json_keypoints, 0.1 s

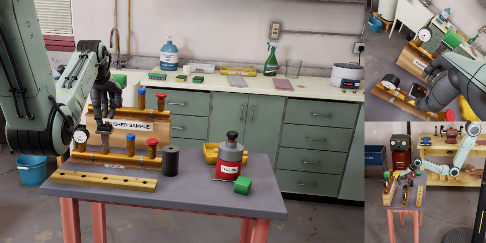R 619 218 170, 0 0 -100, 97 26 0, 57, tips 19 18 148, 31 94 150, 8 94 150, -13 48 79. Base. Camera -210 -403 530, 87 35 -34, 39 -92 5
{"arm": {"points": [619.3, 217.4, 290.3, 582.0, 207.9, 170.3, 656.3, 227.5, 170.3], "thumb": [18.8, 18.1, 148.4], "index": [31.0, 94.0, 149.9], "middle": [7.9, 93.9, 150.2], "ring": [-13.5, 48.2, 79.3]}, "base": [0.0, 0.0, 0.000]}

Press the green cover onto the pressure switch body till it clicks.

{"arm": {"points": [619.1, 213.7, 302.9, 577.0, 203.7, 182.9, 661.0, 224.3, 182.9], "thumb": [19.4, 12.5, 148.4], "index": [31.0, 99.7, 149.9], "middle": [7.9, 99.6, 150.2], "ring": [-13.5, 48.5, 79.1]}}
